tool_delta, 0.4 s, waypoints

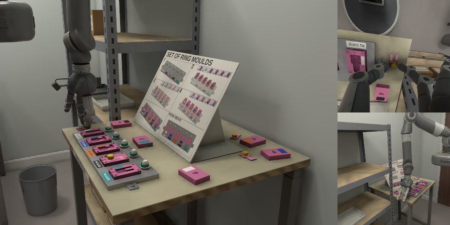R -299 345 1064, -2 100 3, -53 -4 85, 23, tips 0 -24 175, 30 125 157, 0 22 177, -30 122 160. Base. Camera 376, 0 28 96, 100 0 0

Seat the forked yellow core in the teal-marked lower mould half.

R500500507500500500496t500501500i500500500m500501500r500504496 B500500500
